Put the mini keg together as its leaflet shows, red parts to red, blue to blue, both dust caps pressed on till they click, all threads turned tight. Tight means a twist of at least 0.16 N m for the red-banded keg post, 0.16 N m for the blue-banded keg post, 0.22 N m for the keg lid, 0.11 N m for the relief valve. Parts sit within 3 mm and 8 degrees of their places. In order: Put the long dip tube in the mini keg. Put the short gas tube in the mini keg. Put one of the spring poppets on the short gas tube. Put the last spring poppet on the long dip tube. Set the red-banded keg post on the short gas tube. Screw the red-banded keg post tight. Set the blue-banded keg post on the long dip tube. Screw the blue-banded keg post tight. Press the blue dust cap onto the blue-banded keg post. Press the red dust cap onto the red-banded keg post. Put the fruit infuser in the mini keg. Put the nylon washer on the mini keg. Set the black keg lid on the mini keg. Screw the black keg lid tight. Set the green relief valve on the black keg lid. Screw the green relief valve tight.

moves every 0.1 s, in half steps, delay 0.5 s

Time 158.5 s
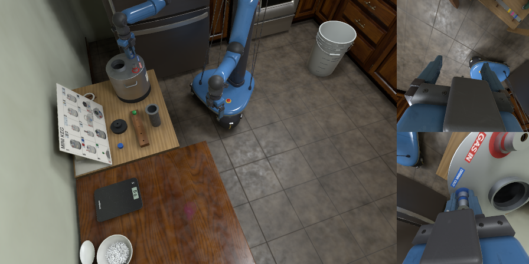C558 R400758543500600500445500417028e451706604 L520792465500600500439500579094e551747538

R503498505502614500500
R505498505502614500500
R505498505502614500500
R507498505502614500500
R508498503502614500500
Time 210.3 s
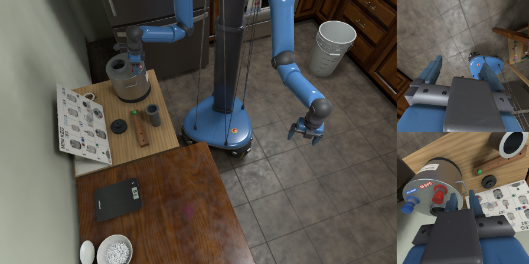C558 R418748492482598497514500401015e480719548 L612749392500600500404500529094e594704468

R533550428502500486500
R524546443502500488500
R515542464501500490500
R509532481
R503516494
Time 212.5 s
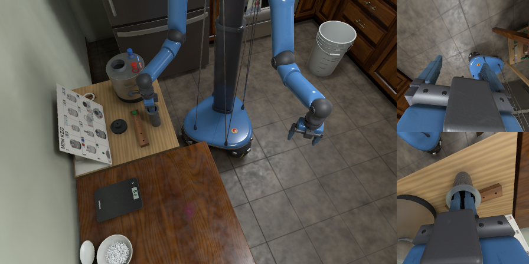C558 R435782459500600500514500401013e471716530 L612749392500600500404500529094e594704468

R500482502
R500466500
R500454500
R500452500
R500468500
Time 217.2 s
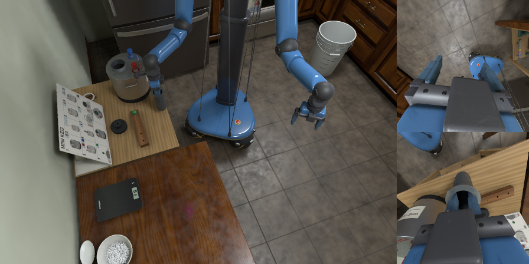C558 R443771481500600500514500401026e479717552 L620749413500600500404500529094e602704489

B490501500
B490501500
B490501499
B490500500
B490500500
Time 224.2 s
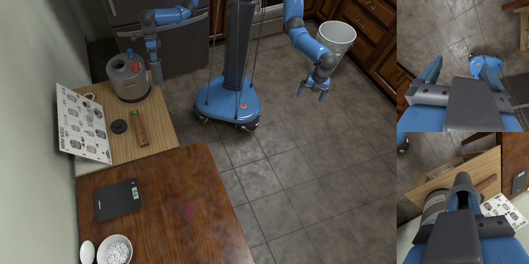C558 R435740507504592460512460409026e483713587 L634749452500600500405500530094e617704529

R396460509507502505500
R402468534528500504500
R413474560546500503500
R433482573555502500500
R453490576557502500500
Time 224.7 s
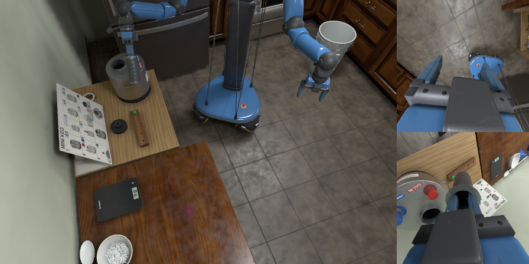C558 R408725501501585447512447416026e465704579 L634749452500600500405500530094e617704529

R471502562546500501500
R486512544533500499500
R496510526518500499500
R501504508506500501500
hold
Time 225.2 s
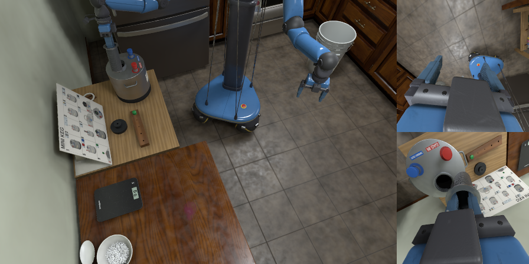C558 R386719516500599484512485402026e448687569 L634749452500600500405500530094e617704529

hold
R502514500
R502532498
R502548498
R502558500
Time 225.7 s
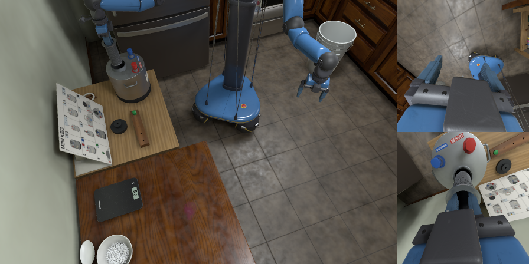C558 R384721522500600500512500401026e446684568 L634749452500600500405500530094e617704529

R502562500
R500564500
R502566502
R502564502500500500500
R500558500
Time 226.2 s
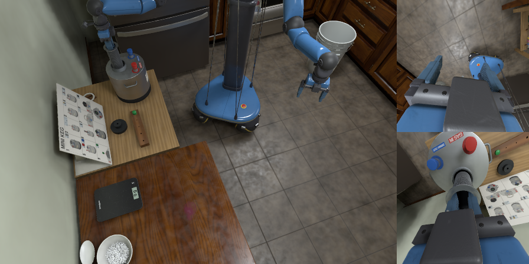C558 R384731522500600500512500401026e448687569 L634749452500600500405500530094e617704529

R500552500500500500500
R500542500
R500532500
R500516500
R502504502
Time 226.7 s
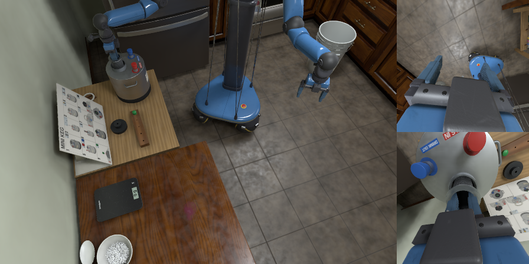C558 R384749522500600500512500401026e448688569 L634749452500600500405500530094e617704529

hold
hold
R500498500
R500500500
R500504500
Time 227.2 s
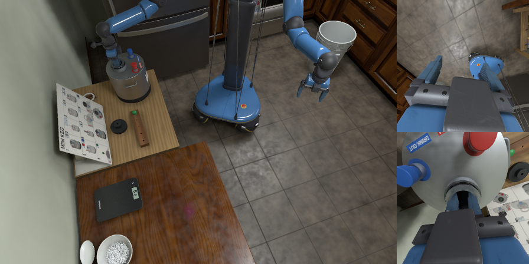C558 R384757522500600500512500401026e448687569 L634749452500600500405500530094e617704529

R500510500
R502512500
R502512502
R500512500
R500510500
R500504500
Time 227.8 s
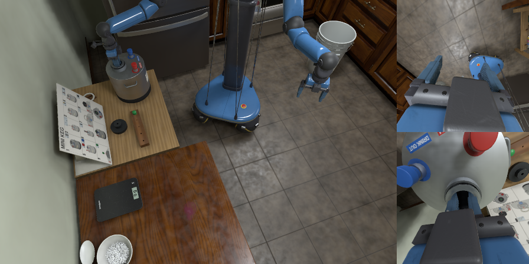C558 R384758522500600500512500401026e448687569 L634749452500600500405500530094e617704529

hold
hold
R500500500500500500490
hold
hold
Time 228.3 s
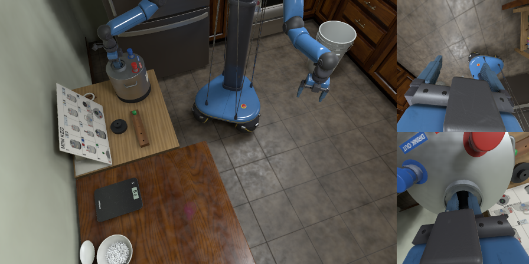C558 R384761522500600500512500401026e447686568 L634749452500600500405500530094e617704529

hold
hold
hold
R502488502
R502472502
R500462500
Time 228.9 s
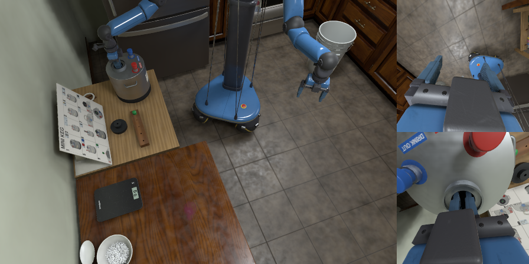C558 R384762522500600500512500401016e447686568 L634749452500600500405500530094e617704529

R500456500
R503458494495506505504
R509466481483518518500
R512470473474526529500
R512470471467526534500
R510478473469522530500
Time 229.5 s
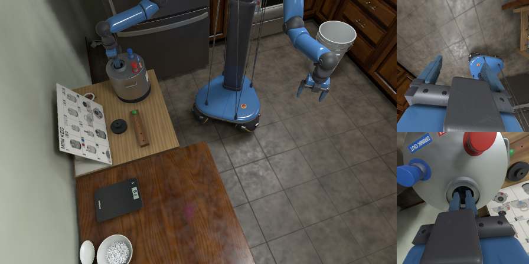C558 R384754522500600500512500401016e448688569 L634749452500600500405500530094e617704529

R512492475477514521500
R507502483484508512500
R501504492
hold
hold
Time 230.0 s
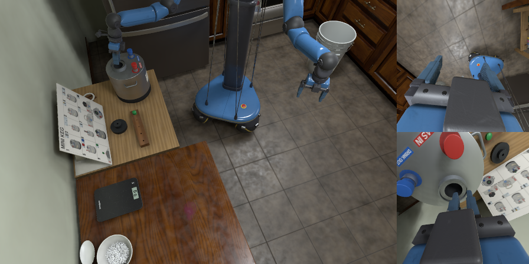C558 R387745515475595480495478403020e463703577 L634749452500600500405500530094e617704529

hold
B500498500
B501491500
B503480500
B504470500
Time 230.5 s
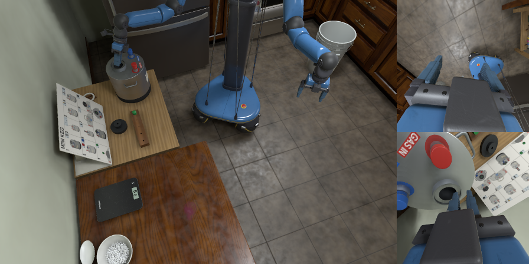C558 R388746513469591474493471405020e467705579 L634749452500600500405500530094e617704529

B505461500
B507453500
B508447501
B508442501
B508439501
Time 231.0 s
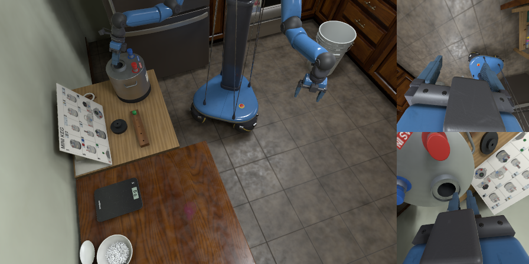C558 R382745514468591474493471405020e459705580 L628750453499600500405499530094e609704530

B509438500
B509438500
B509439500
B508442501
B507448501
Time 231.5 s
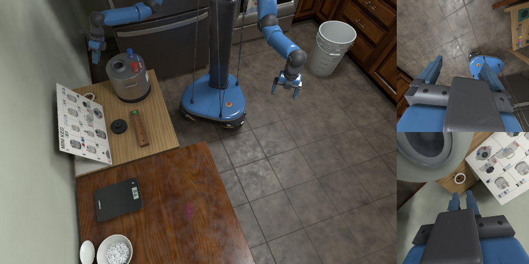C558 R351746519469591474493471405020e429705585 L597749458500600500404500530094e580704535

B506455500
B506463500
B504472500
B503482500
B501491500
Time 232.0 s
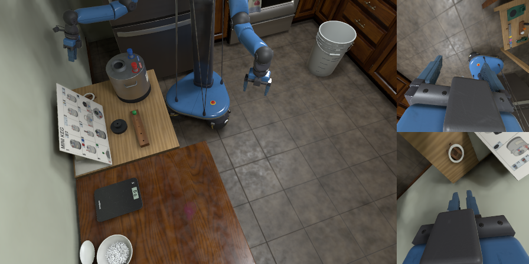C558 R317746524469592474493471405020e397705590 L564749464500600500404500529094e547704541

hold
hold
hold
hold
hold
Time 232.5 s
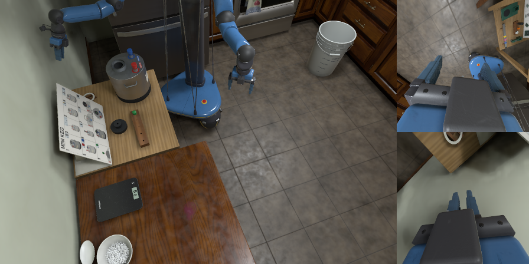C558 R304746526469592474493471405020e383705592 L550749466500600500404500529094e534704543

hold
hold
hold
hold
R502500500 L502502500
